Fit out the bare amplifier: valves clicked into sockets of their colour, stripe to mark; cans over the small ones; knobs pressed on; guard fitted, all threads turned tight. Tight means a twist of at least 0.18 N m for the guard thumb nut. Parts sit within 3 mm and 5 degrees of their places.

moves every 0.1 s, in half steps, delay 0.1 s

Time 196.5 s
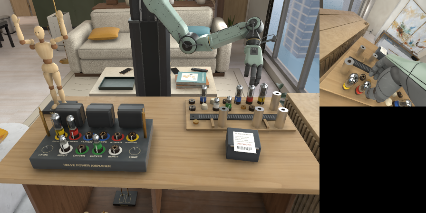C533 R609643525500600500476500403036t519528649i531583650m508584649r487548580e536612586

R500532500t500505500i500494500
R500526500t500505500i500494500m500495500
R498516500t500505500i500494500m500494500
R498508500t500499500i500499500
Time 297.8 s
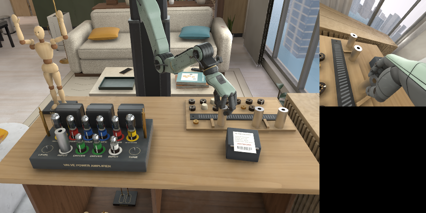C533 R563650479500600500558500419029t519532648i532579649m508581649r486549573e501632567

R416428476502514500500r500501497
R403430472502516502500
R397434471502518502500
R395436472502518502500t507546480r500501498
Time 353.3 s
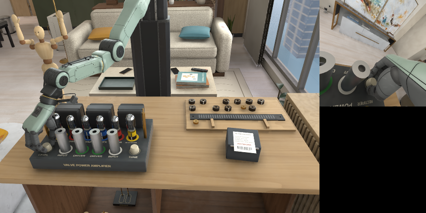C533 R385657432499600498444498417021t518535648i531574649m508577649r486551568e437602536

R500528502
R500512502
R500500502
R500492502
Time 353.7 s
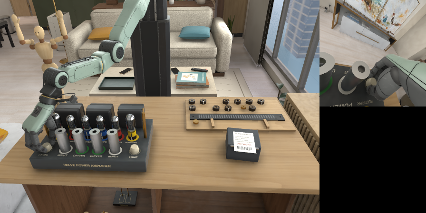C533 R385657432500600499444499417021t518535648i531574649m508577649r486551568e437602536

R500492502
hold
hold
R500494500t503524492i498488496m500488495
R500498500t500504499i500498499m500498499
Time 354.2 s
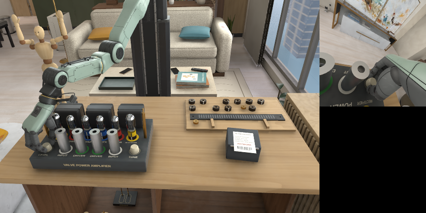C533 R385656432500600500444500417021t518536648i531575650m508577650r486551568e438603536

Rt500499500i500501500m500501500
hold
Ri499500500m500501500
Rt500500499i500501500m500501500
Rt500497500i500503500m500504500
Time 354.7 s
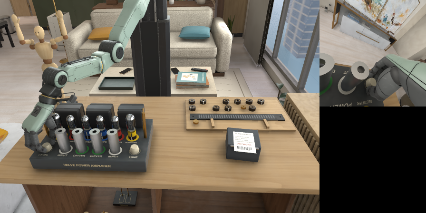C533 R385656432500600500444500417026t518533648i531577650m508579650r486551568e437602536

Rt500497500i500503500
Rm500501500r500500501
R500502502t501499500r500498505
Ri500501500r500499506
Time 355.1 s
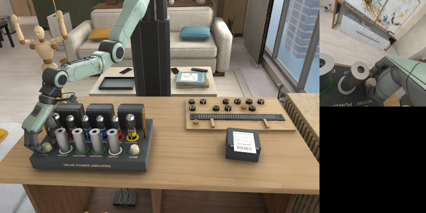C533 R385656432500600500444500417031t518531648i531580650m508582650r486551569e437602536

Rr500499507
Rt501500501r500499506
Rr500499505
R502484502r500499503
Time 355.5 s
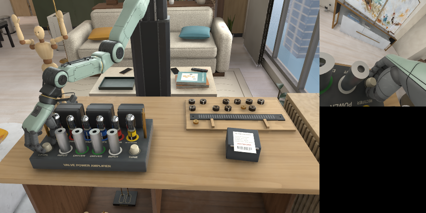C533 R385656432500600500444500417032t519530649i531581650m508582650r487549577e438603536

R504456501
R517430505
R536412509
R556408516500498500500
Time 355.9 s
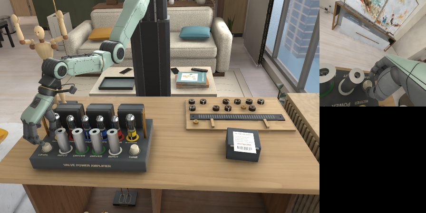C533 R387645433500600499444499417032t519531649i531581650m508582650r487548579e438603536

R578418524500494500500m501500500
R599440530502492498500
R617464534502492498500
R621484536504490499500
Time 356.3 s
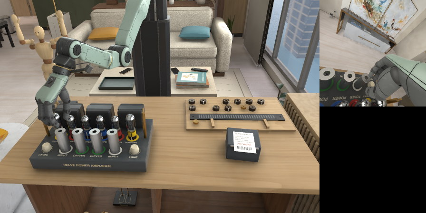C533 R406629438500600498447498415032t519531649i531581650m508582650r487548579e445609538

R600504532504490499500
R568514524504492497500
R533514514
R509506504502498498500
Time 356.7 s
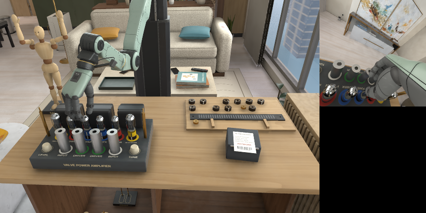C533 R424630444500600499453499412032t519531649i531581650m509582650r487548579e455617543

hold
hold
Ri500501500
Rt500495501i499508502m499494497
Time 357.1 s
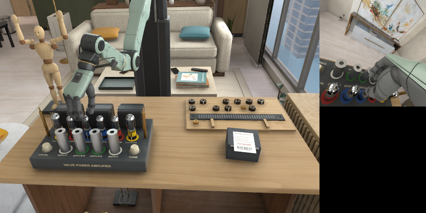C533 R425630444500600500453500412032t519531649i531581650m509582650r487548579e456618543

Rt500481502i496523503m498480482
Rt500467500i492534500m499471459
Rt500464497i493533496m500479453
Rt500475497i493520496m501492466
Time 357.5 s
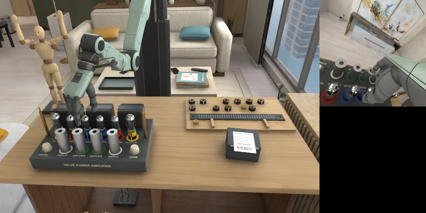C533 R425630444501600500453500412059t519505651i525611652m507554617r487548579e456618543

Rm501500482
Rm501501492
hold
hold
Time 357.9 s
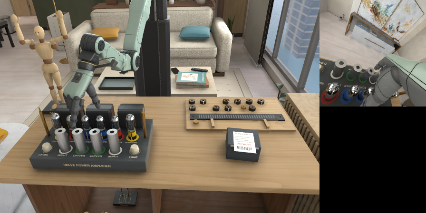C533 R425630444500600500453500412082t519487647i520625648m508552590r487548579e456618543

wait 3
R524494508500498500500t500505501i499495501
R554488516t500508501i499491501
R585482526498496502500t500510501i500489501
R606478534498492502500t500510500i500490500
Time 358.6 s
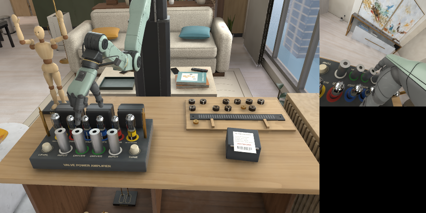C533 R430629446501600500454500411075t519492648i519619650m508552590r487548579e458619544

R617476538500492500500t500511500i500491500
R619476538500492500500t500511500i500490500
R619476538500492500500t500509499i500490496
R622478540502492498500t501510493i501490490
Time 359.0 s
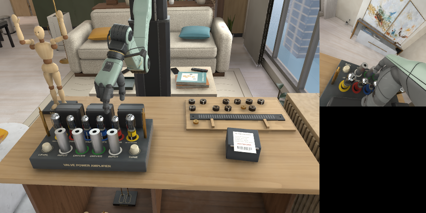C533 R455624454499600498459497409054t519506649i519606650m508552590r487548579e470624548

R624484539502492498500t501510487i500495492
R622490540502492500500t500502495i501497492
R622500540502492500500t500501496
R622510540504492499500t500503498i500498500m500500499
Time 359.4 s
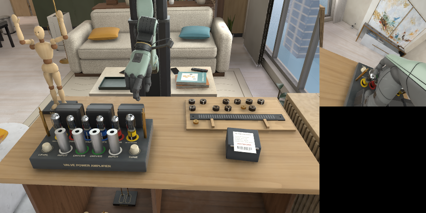C533 R481620462499600497464497407037t520517639i520595640m508552590r487548579e482626551

R622518540504490499500t500510495i500493501m500500497r500500498
R622522540504490499500t500501497i500500499m499500500r500500501
R619526538504492497500m500500501r500500501
R617528538504492497500
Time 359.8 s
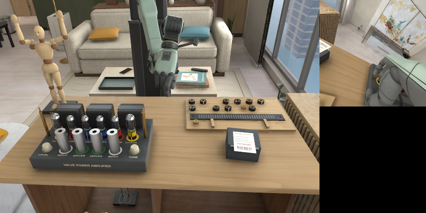C533 R508623471499600499470499404029t520523636i521590638m508552588r487548579e494628557

R617532538502490500500t500498500
R617536536500490500500
R615542537500490498500
R613546535500488498500
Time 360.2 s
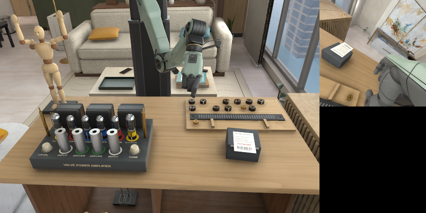C533 R534630479499600500476500403035t520519635i520594637m508552590r487548580e504630564

R610552534500490498500
R608558532500490498500
R606564532500488498500
R602570531498488498500
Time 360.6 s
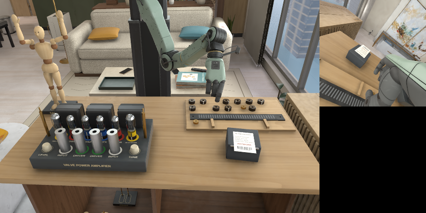C533 R559642486499600500484500401036t520519635i520594637m508552590r487548580e511630571

R595574528498490498500
R586576524498492498500
R560568517499494496500
R534556508499496496500
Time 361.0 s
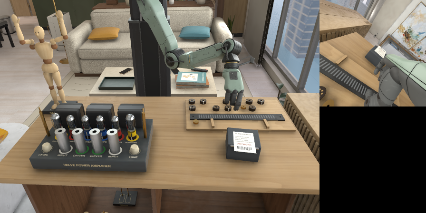C533 R580658492499600499492498400036t520519635i520594637m508552590r487548580e517629575

R513530502
R502508500
hold
hold
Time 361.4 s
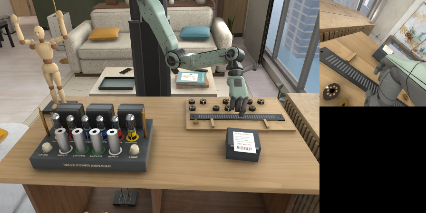C533 R585665494500600498493498400036t520519635i520594637m508552590r487548580e517630577

hold
hold
R498500498
hold
hold
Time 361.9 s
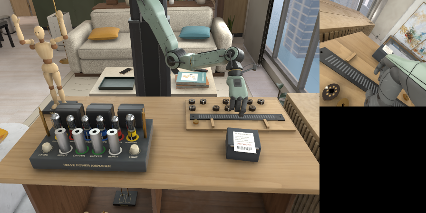C533 R585665493500600498493498400036t520519635i520594637m508552590r487548580e517630577

hold
R500516500
R498532500
R498538500
R500534500
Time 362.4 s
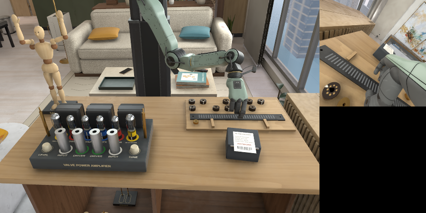C533 R585669493500600498493498400036t520519635i520594637m508552590r487548580e516630577

R500524500500500500500
R498514500
R498516500
Rt501502497i500498497
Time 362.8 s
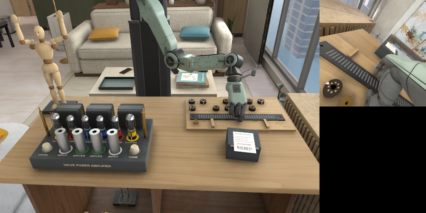C533 R585673493500600498493498400035t520519635i520594637m508552590r487548580e516630577

R498518500t502505494i501495493
R500516498i502494495
Rt501504498i501495498
R500504500t501502500i501496500
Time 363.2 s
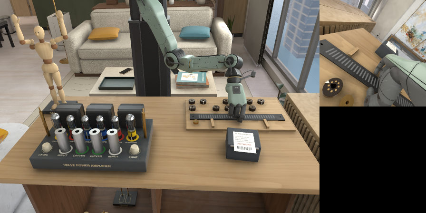C533 R585674493500600499493499400028t521524629i522590631m508552590r487548580e516631578

Rt500498502i501495500
Ri500499500
Rt500502501i500497499m500500499r500500499
Rm500500497r500500497
Rt501504498i501495499m500500496
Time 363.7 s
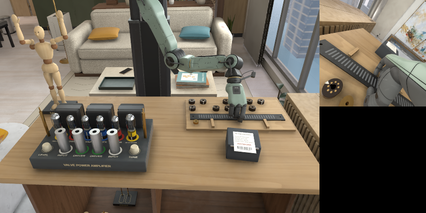C533 R585674493500600498493498400026t522524629i522586630m508552590r487548580e516631578

Rr500501497
Rm500500498r500501498
Rm500500498
Ri500495499r500500499
hold
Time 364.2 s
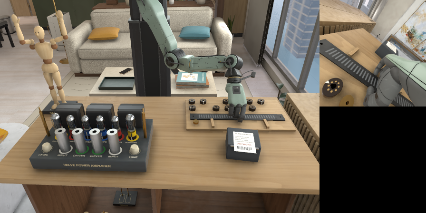C533 R585674493500600498494498400025t522525629i523586630m508552584r487549575e516631578

hold
R498500500
R498498500
R500496500
R500492500t500504499i501494499m500500499r500500499
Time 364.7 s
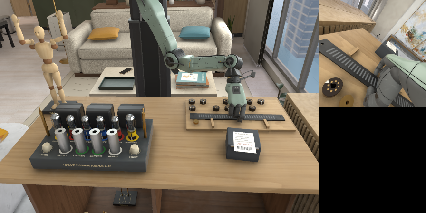C533 R585674493500600498494498400025t523525629i522586630m508552584r487549575e516631578

R502488500
R502482500t499506498i501492498m500500498r500500498
R500474500
R498468500t499508497i501491497m500501498r500501498
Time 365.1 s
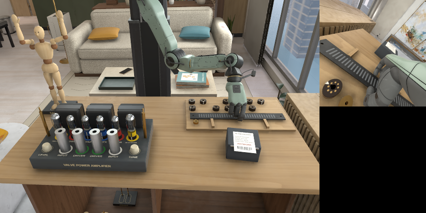C533 R585672493500600498493498400025t523525629i522586631m508552583r487549574e516631577

R500460500
R500458500t500509497i502489496m500500498r500501498
R500472500
Rt501510497i502488496m500500498r500501498
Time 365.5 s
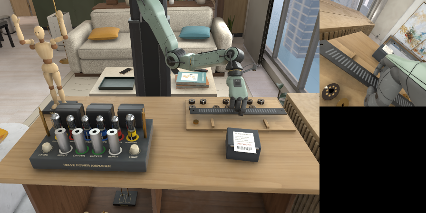C533 R585665493500600498493498400025t522525629i522586631m508553581r487550571e517630577

hold
Rt501512496i502487495m500501498r500500498
R498496500
R496482499m500501498r500500498
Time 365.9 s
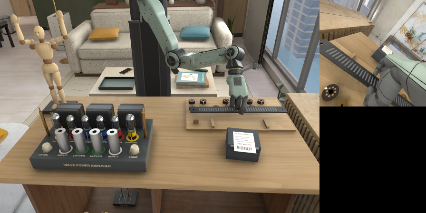C533 R585664493500600498493498400025t522525630i522586632m508553578r487551569e517630576

R489466498
R472450491
R448444486
R429442479
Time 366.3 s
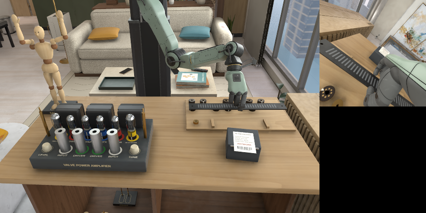C533 R582657492500600498493498400026t522525630i522586632m508554577r487551567e517630576

R418444475
R413448474502500502500
R411450472
R409454473
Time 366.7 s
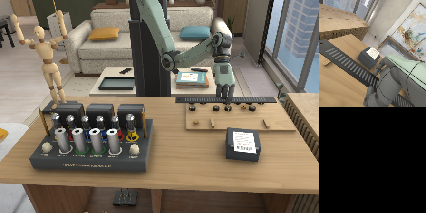C533 R565645488500600499494499400026t522525630i522586632m508554577r487551567e511631573

R405458472
R405462472500502502500
R405464472
R405468472
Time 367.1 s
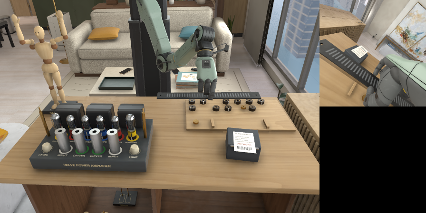C533 R544636481500600499493499400026t522525630i522586632m508554577r487551567e504632569

R405472472500500502500
R403476470
R401478470
R401478470
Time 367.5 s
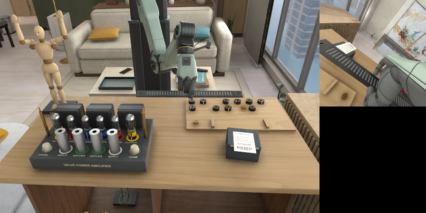C533 R523630475500600499493499400026t522525630i522586632m508554577r487551567e496632564

R401480470
R401480470
R401482472
R401484472
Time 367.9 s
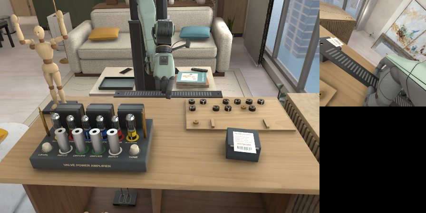C533 R501626469500600499493499400026t523525630i522586632m508554577r487551567e486630558

R403484470
R403484470
R401486470
R401486470498500502500
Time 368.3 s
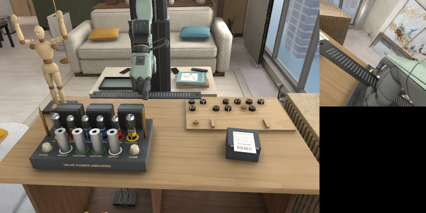C533 R479623463500600500493500400026t522525630i522586632m508554577r487551567e476627553

R401486472
R401486472
R401488472
R401490470498502500500
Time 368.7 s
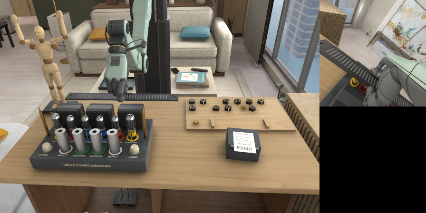C533 R457620456499600499494499400026t523525630i523585632m508554577r487551567e465623548

R403492472
R416498476t499512496m500500499r500501500
R433504480
R457516488
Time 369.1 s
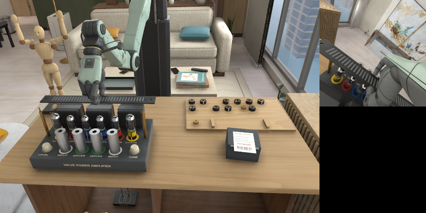C533 R436619450499600499493499400026t522525630i523586632m508554576r487551567e454618544

R481524496
R496516499
hold
hold
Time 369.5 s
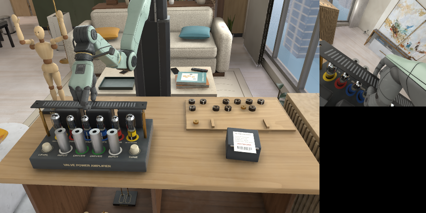C533 R430624448499600499493499400026t521525630i523586632m508554576r487552567e452617544

hold
hold
R502498502
hold
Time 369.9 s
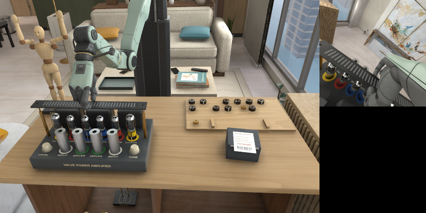C533 R430623448499600499493498400026t521525630i523586632m508554576r487552567e452618545

hold
hold
R500506500500502498500
R500512500
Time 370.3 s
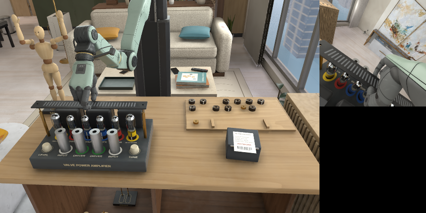C533 R430623449499600498493498400026t521525630i523586632m508554576r487552567e452618545

R500512502
R502510502500502500500
R500510500
R500510500
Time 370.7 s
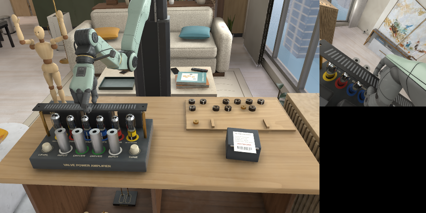C533 R430626449500600498491498400026t521525630i523586632m508554576r487552567e452619546

R500506502
hold
hold
hold
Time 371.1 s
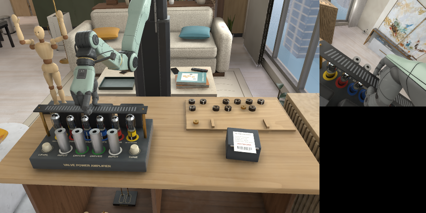C533 R430628449500600499491499400026t521525630i523586632m508554576r487552567e453620547

R500504500
R500512500t501509497i502490496
R502512500t500503499i500496499
R502508500t500499500i500501500
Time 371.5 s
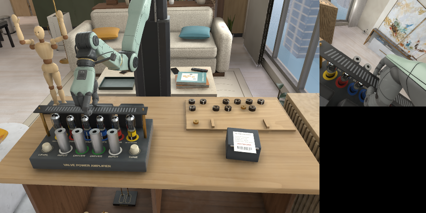C533 R430630449500600499491499400026t521525630i523586632m508554576r487552567e453620547

hold
R500502502t500498500i500502500
Rt500497500i500504500m500499503r500499503
Rt498495505i499506503m500499507r500499506
